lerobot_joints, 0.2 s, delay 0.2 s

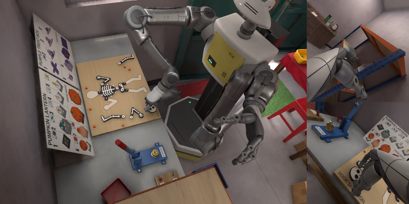R joints 94 39 -122 135 24 -74 133, 496 -38 52, 3 0 -100, 99 11 3, 27, tips 15 21 122, 17 82 124, 7 48 69, -11 46 61. L joints 63 20 11 136 -23 -116 92, 555 379 574, 99 -14 -3, -14 -99 8, 104, tips 9 10 133, 25 -112 135, 7 -113 135, -11 -113 131. Torso joints 689. Base. Camera 899 434 1108, -34 -40 -85, -85 51 11
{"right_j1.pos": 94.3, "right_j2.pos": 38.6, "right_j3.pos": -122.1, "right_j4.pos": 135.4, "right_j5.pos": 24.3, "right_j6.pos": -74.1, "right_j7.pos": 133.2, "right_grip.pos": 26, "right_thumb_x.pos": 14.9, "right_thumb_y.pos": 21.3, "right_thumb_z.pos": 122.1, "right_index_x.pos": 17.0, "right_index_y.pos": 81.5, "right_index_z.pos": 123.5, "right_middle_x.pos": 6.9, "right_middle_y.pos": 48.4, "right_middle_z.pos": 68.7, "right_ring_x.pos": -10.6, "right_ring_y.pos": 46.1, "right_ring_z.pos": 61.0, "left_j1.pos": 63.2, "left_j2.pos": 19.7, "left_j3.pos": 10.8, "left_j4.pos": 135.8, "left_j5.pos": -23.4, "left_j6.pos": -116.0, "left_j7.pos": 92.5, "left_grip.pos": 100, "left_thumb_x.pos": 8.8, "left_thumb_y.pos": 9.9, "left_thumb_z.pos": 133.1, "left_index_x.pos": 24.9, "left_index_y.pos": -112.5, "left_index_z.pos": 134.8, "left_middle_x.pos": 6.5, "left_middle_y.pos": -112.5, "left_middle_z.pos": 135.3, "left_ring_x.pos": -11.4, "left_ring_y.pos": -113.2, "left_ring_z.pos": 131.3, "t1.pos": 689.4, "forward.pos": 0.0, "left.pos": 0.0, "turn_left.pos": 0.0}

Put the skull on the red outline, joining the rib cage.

{"right_j1.pos": 97.7, "right_j2.pos": 42.9, "right_j3.pos": -119.1, "right_j4.pos": 133.3, "right_j5.pos": 37.9, "right_j6.pos": -77.0, "right_j7.pos": 139.2, "right_grip.pos": 12, "right_thumb_x.pos": 15.9, "right_thumb_y.pos": 31.1, "right_thumb_z.pos": 120.0, "right_index_x.pos": 18.5, "right_index_y.pos": 70.5, "right_index_z.pos": 120.3, "right_middle_x.pos": 6.9, "right_middle_y.pos": 48.4, "right_middle_z.pos": 68.6, "right_ring_x.pos": -10.6, "right_ring_y.pos": 46.1, "right_ring_z.pos": 60.9, "left_j1.pos": 63.1, "left_j2.pos": 19.6, "left_j3.pos": 10.8, "left_j4.pos": 135.8, "left_j5.pos": -23.4, "left_j6.pos": -115.9, "left_j7.pos": 92.5, "left_grip.pos": 100, "left_thumb_x.pos": 8.8, "left_thumb_y.pos": 9.9, "left_thumb_z.pos": 133.1, "left_index_x.pos": 24.9, "left_index_y.pos": -112.5, "left_index_z.pos": 134.8, "left_middle_x.pos": 6.5, "left_middle_y.pos": -112.5, "left_middle_z.pos": 135.3, "left_ring_x.pos": -11.4, "left_ring_y.pos": -113.2, "left_ring_z.pos": 131.3, "t1.pos": 689.8, "forward.pos": 0.1, "left.pos": -0.2, "turn_left.pos": 0.0}
